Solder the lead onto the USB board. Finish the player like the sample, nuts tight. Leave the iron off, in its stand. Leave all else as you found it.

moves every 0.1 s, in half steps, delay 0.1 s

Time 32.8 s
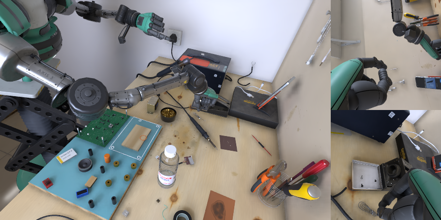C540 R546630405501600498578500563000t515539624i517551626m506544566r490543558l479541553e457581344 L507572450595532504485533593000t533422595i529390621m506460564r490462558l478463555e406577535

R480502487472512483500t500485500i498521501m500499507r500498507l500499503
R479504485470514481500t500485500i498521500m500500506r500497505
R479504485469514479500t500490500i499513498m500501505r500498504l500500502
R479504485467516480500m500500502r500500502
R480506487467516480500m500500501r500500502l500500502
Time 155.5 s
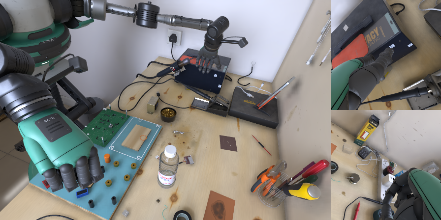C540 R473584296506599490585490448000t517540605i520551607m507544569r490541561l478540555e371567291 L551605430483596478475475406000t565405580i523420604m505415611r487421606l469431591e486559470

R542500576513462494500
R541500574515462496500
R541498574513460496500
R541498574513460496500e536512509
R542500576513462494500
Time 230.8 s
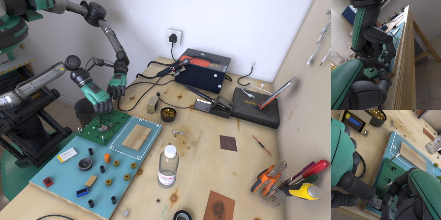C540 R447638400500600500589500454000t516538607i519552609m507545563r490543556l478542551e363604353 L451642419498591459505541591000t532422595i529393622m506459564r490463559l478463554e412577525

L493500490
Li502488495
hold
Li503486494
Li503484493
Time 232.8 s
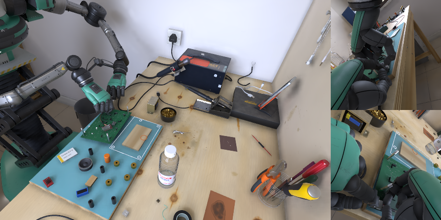C540 R447638400500600500589500454000t515538607i519553609m507545563r490543556l478542551e363604353 L451642418498591458505542591000t532422595i528396624m506459564r490463559l478463554e412577524

Li506472483
Li506471483
Li506471483
hold
hold
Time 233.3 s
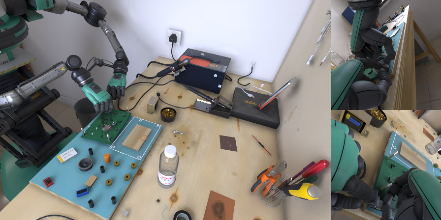C540 R447638400500600500589500454000t515538607i519553609m507545563r490543556l478542551e363604353 L451642418498591459505542591000t532422595i528395623m506459564r490463559l478463554e412577524

hold
Li506471483
hold
Li507470482
R500500515 L493500490
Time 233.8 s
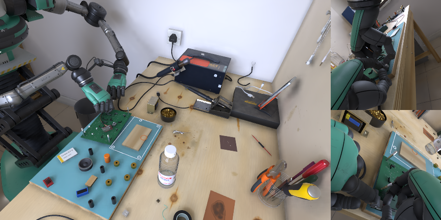C540 R447637400500600500589500454000t515539607i519553609m507545563r490543556l478542551e363604353 L451642418499591459504541591000t532422595i528394622m506459564r490463559l478463554e412577524

R499500511 L495500497i507470482
R498500507 L498500501
R497500503 L499496504i506473483
R497500503 L502488506
R496500495 L507488517i496514510
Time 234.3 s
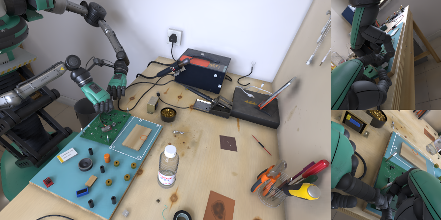C540 R447637401500600501589500455000t516538606i519553609m507545563r490543556l478542551e363604353 L451642419498591459505541591000t532422595i535364605m506459564r490463559l478463554e412577525

R496500493 L507484517i494524516
R496500493 L507486517i495522514
R498500494 L505490511i498511505
L502496506i499505502
hold
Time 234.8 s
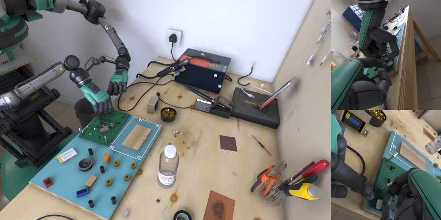C540 R446637400500600500589500455000t516538606i519553609m507545563r490543556l478542551e362604352 L452639423498591459505541591000t532422595i529389621m506459564r490463559l478463554e411574527

R499500498
Rt503515490i503484489
Rt501506497i501493496
Rt500499500i500501500
hold
Rt500498500i500503500
Rt500497500i500503500
Rt500494500i499507500m500499502r500499501l500499501
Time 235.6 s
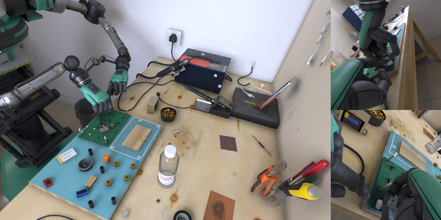C540 R446637399500600500589500454000t516536607i519555609m507545563r490543556l478542551e362604352 L452639423498591459505541591000t532422595i529390621m506459564r490463559l478463554e411574527

Rt501492500i499510499m500499505r500500503l500500503
Rt502495500m500498507r500498506l500499503
Ri499504499m500499507r500499503l501497504
Rm499500506r500497504l501498504
Rr500498503l500500503
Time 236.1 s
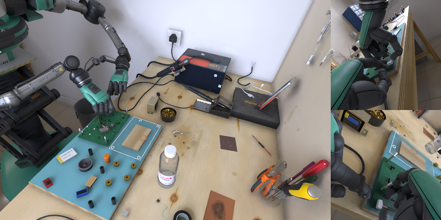C540 R446637399500600500589500454009t517530606i518564608m507543572r490541562l479539556e362604352 L452639423498591459505541591000t532422595i529390621m506459564r490463559l478463554e411574527

Rr500499503l500501503
Rm500500501r500500502l500500502
hold
R500498500r500501501 L502496499
R499478496r500501501 L511478501
R498454492498498501500t500497500i500502500 L525454501
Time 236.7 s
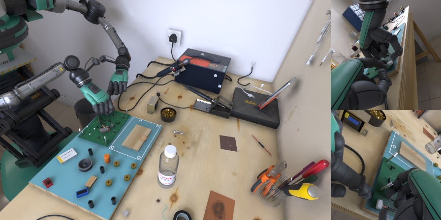C540 R446636399500600500589500454009t518530606i518565608m506543574r490540565l478539559e362604352 L453638423498591459505541591000t532422595i529390621m506459564r490463559l478463554e411574527

R500450484494490500500t499492501i499508500e511480478 L538434502
R504464476489482499500t499492500i499508500 L546426502
R507482471485474498500t499494500 L562426497504490501500
R508492469483468499500 L575430492509478502500e525474487
R509498466481466499500 L576442489511474501500
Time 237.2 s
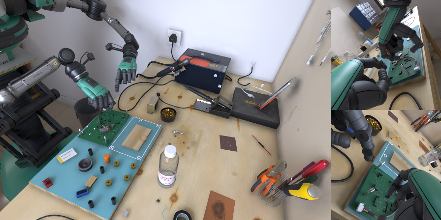C540 R447628393502600490595495470022t517521607i517573608m506543574r490540566l478539559e363600345 L467621423500592462498538592000t532422595i529390621m506459564r490463559l478463554e415569525

R509500466481466499500 L561456489508478500500
R508500469482466497500 L535474492504486499500
R508498469482466497500
R507498467481466497500
R507500467481466499500 L500500500
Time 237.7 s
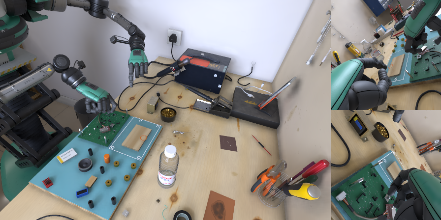C540 R450628384509596475600491501022t516521607i517573608m506543574r490540566l478539559e361596335 L476615422504594466488535593000t532422595i529390621m506459564r490463559l478463554e418567523

R509500466481466499500e487474462
R509500466483466499500e485474463
R509500466482466497500e484474465
R507500467482468497500
R506498469483468499500
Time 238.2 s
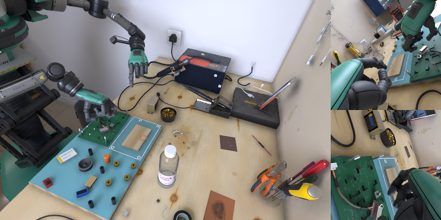C540 R453628375521591464594491532022t516521607i517573608m506543574r490540566l478539559e357590326 L476615422505594466488535593000t532422595i529390621m506459564r490463559l478463554e418567523

R505500472483472499500
R505500480489482499500
hold
R500500500500498500500
hold
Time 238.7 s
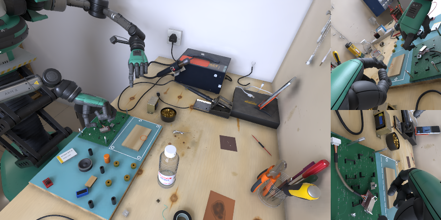C540 R454628371527588460589494546022t516521607i517573608m506543574r490540566l478539559e355587323 L476615422505594466488535593000t532422595i529390621m506459564r490463559l478463554e418567523

hold
R500512500502498499500
R500524500501494498500
R500530500501494498500
R500524500
R500522500
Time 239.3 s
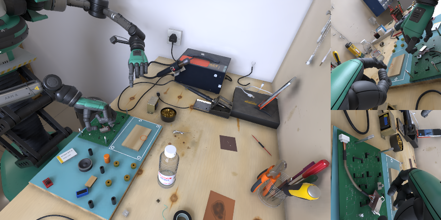C540 R454633371529588462587492548022t516521607i517573608m506543574r490540566l478539559e353589323 L476615422505594466488535593000t532422595i529390621m506459564r490463559l478463554e418567523

R500520500
R500512500
hold
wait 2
R500502500t500502500i500499500
Rt500503499i500497499
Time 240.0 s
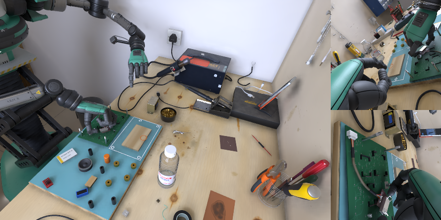C540 R454636371529588462587492548022t516521607i517573608m506543574r490540566l478539559e353590324 L476615422505594466488535593000t532422595i529390621m506459564r490463559l478463554e418567523

Rt500502500i500498500
Rt501504500i501495500
Ri500501500
Ri500501500
Rt499499499i500497499
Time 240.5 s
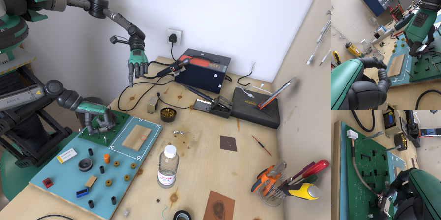C540 R454637371529588462587492548017t517526607i517571608m506543574r490540566l478539559e353590324 L476615422505594466488535593000t532422595i529390621m506459564r490463559l478463554e418567523

Rt500504498i501492498m500500498r500500498l501500499
Rt500508497i502488496m500500497r500500497l501500497
Rt501511497i502489496m500500497
Rt501512496i502488496m500500497r500500497l501500497
Rm500500497r500500497
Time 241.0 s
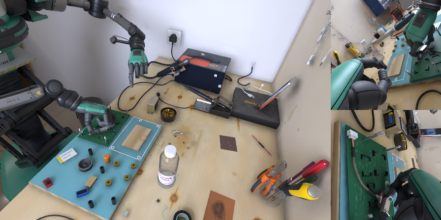C540 R454636371529588462587492548014t517526606i517567607m506543571r490540563l479539556e353590324 L476615422505594466488535593000t532422595i529390621m506459564r490463559l478463554e418567523

Rm500500497l500500498
Rm500500497r500500497l500500498
hold
Rm500500497r500501497l500501498
R498500501
R494490500502506499500
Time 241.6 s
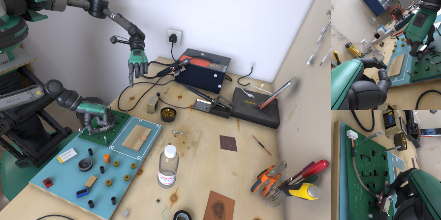C540 R454636371529588462587492548014t517526606i517567607m506543565r491541558l479540552e353590324 L476615422505594466488535593000t532422595i529390621m506459564r490463559l478463554e418567523

R487482499506512500500t501510496i502491497m500501498r499501499l500501499
R485484498506522500500t500508497i501493498r499501499
R481492497504528501500t500505498i500495499l500501499
R481498497502530499500t500506497m500501499r500501499
R480498495502530499500
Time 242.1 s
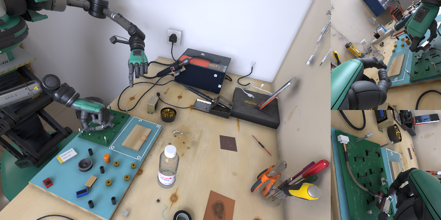C540 R450634370522590461595490531015t517526607i517567608m506545563r490542556l478542551e352592325 L476615422505594466488535593000t532422595i529390621m506459564r490463559l478463554e418567523

R478500496502532501500i501493497r500501499e505510511
R478498496502532501500t501508497i502491497
R479500500500532500500t501509496i502490496
R480500501500532500500t501511496i502488495
R478502502500532500500t501509496i501490496
